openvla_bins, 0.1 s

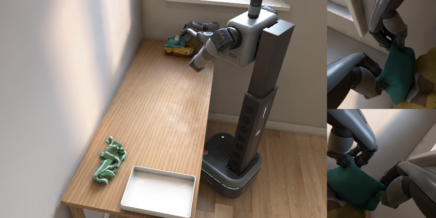R 176 -595 2270, -74 38 55, -65 -59 -47, 4, tips 17 41 121, 25 62 125, 6 62 125, -13 54 121. L 143 -525 2195, -74 38 55, 39 91 -12, 3, tips 17 -41 122, 25 -60 126, 6 -61 125, -13 -54 122. Base. Camera 1208, 1 -75 -66

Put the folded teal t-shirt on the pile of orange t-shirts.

131 131 130 128 130 126 0 128 128 128 128 128 128 128 128 128 128 128 128 132 132 130 127 130 127 0 128 128 128 128 128 128 128 128 128 128 128 128 128 128 128
